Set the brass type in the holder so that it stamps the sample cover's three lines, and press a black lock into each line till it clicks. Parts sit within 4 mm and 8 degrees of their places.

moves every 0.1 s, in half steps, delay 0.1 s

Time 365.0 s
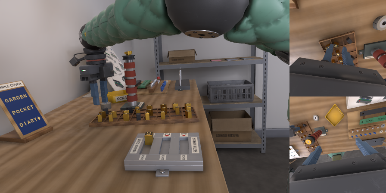C511 R490475526500600500508500600110e587445605 L464541451501600500555500583029e532479343

L501508498
L503502499502500501500
hold
hold
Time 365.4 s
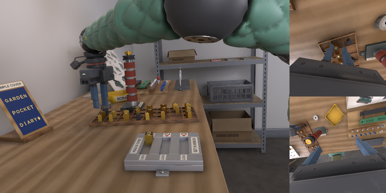C511 R490475526500600500508500600110e587445605 L464543451500600500557500582029e532480344

hold
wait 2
L502496494
hold
L502498494
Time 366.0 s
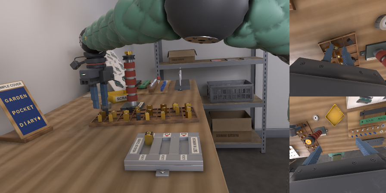C511 R490475526500600500508500600110e587445605 L464543450500600500557500582029e532480343

hold
hold
hold
L501502498500494500497
L499508497500490500500
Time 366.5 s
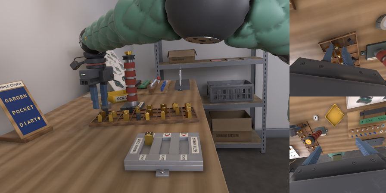C511 R490475526500600500508500600110e587445605 L463544450500600500555500583029e532481343

L499512496500492500500
L501512496
L501514498
L503518499
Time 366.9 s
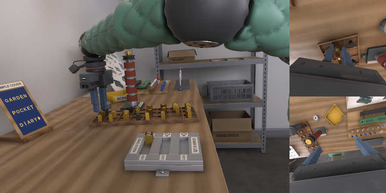C511 R490475526500600500508500600110e587445605 L463547450500600500552500585026e531483343

L503514499e491512514
L503506499
L503500499
hold
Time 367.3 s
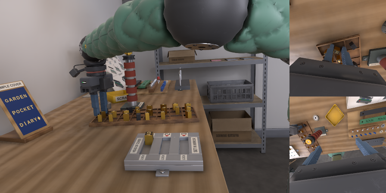C511 R490475526500600500508500600110e587445605 L463550450500600500553500585026e531483343

hold
L501496498500500500474
hold
hold
hold
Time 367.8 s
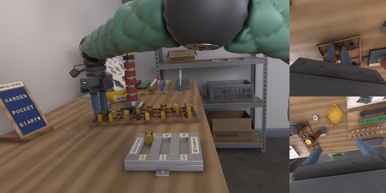C511 R490475526500600500508500600110e587445605 L463550450500600500553500585018e531483343

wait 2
L503482499
L503464497
L508444488
L514434475500498500500e509476490
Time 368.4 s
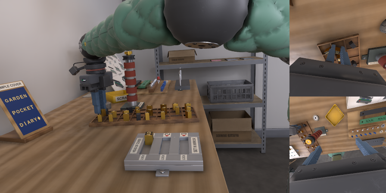C511 R490475526500600500508500600110e587445605 L463547450500600500553500585017e531482343

L528438454500486500500
L541452433500472500500
L547470414500454500500e540490431
L549484409500440500500e543496428
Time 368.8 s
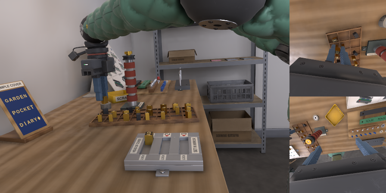C511 R490475526500600500508500600110e587444605 L468535441500600500543500590017e537476334

L551492409501432498500e545502426
L551496409501428498500e549500428
L553498408500424500500e552500431
L552498412498426499500e553506433
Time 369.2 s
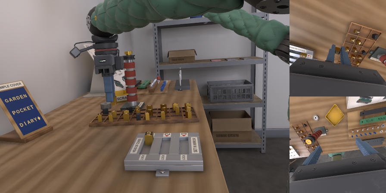C511 R490475526500600500508500600110e587444605 L479533421500600500495500600017e549474315

L551496407501424498500e558508433
L551498409501424498500e559510435
L551496409500424500500e563512436
L551500409498424499500e564516439
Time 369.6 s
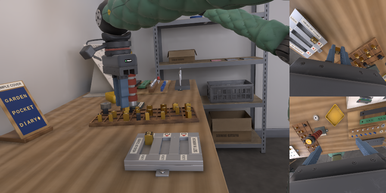C511 R490475525500600500508500600110e587445605 L489533402500600501443499582017e564474299

L548506412501424498500e562520445
L545514422501428498500e555524453
L537528438500438500500e543526464
L526540458498454499500
